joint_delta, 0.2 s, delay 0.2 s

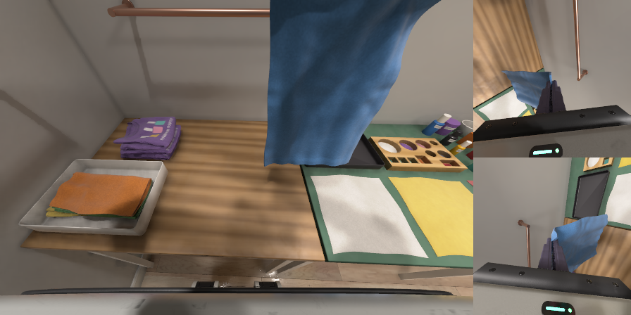R joints 147 59 -92 112 99 -92 -31, 451 -256 1269, 73 5 -68, -68 10 -72, 4. L joints 122 6 -64 90 79 -100 -16, 452 -77 1268, 68 -25 -69, 69 -10 72, 3. Torso joints 313. Base. Head 0 50. Camera 147 0 1278, 64 0 -77, 0 -100 0

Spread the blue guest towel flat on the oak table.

R500499500500500500503496 L499503501503501500498498
